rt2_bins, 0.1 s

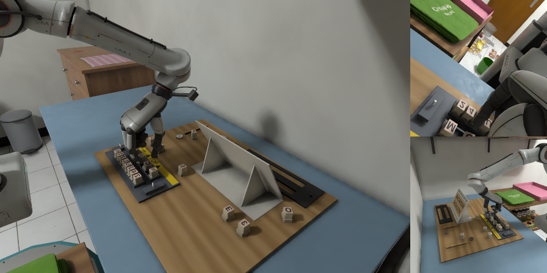R 518 -182 78, 0 0 -100, -100 -1 0, 14, tips 21 42 176, 23 92 178, 7 62 106, -14 57 94, -30 56 84. Base. Camera 296 -806 511, 51 71 -49, 81 -58 0

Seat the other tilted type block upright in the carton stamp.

0 128 128 125 127 128 125 229 128 128 128 128 128 128 128 128 128 128 128 128 128 128 128 128 128 128
